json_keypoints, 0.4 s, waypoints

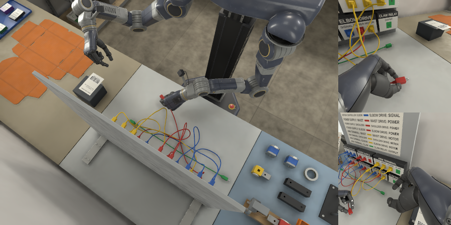R 415 -364 272, -1 62 -79, 96 23 17, 12, tips 15 28 124, 15 66 125, 7 44 75, -9 40 66, -22 40 59. L 348 -132 40, -15 -58 -80, -97 24 0, 4, tips 15 -33 124, 16 -59 126, 7 -44 64, -10 -42 57, -22 -42 52. Base. Camera 738 181 1056, -31 -23 -92, -54 84 -3
{"right": {"points": [416.4, -437.8, 366.7, 399.3, -367.5, 269.5, 430.2, -360.0, 274.9], "thumb": [14.7, 27.6, 124.4], "index": [14.9, 65.9, 125.0], "middle": [6.5, 43.8, 74.5], "ring": [-9.4, 39.8, 65.5], "little": [-21.6, 39.5, 59.2]}, "left": {"points": [366.1, -62.5, 135.5, 337.0, -129.4, 39.5, 360.0, -135.1, 39.5], "thumb": [14.8, -33.0, 124.4], "index": [15.7, -59.2, 126.0], "middle": [6.6, -44.3, 64.3], "ring": [-10.2, -41.6, 57.2], "little": [-21.7, -41.6, 51.9]}, "base": [0.0, 0.0, 0.000]}

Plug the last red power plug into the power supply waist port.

{"right": {"points": [416.4, -437.7, 366.6, 399.2, -367.5, 269.5, 430.5, -359.9, 274.9], "thumb": [14.8, 27.1, 124.4], "index": [14.7, 65.6, 124.9], "middle": [6.3, 44.1, 74.2], "ring": [-9.5, 39.8, 65.2], "little": [-21.5, 39.5, 59.3]}, "left": {"points": [366.1, -62.4, 135.6, 338.8, -129.7, 39.6, 358.2, -134.6, 39.6], "thumb": [15.7, -42.6, 121.6], "index": [17.6, -49.9, 122.9], "middle": [6.6, -44.3, 64.1], "ring": [-10.4, -41.8, 57.1], "little": [-21.3, -41.6, 51.8]}}
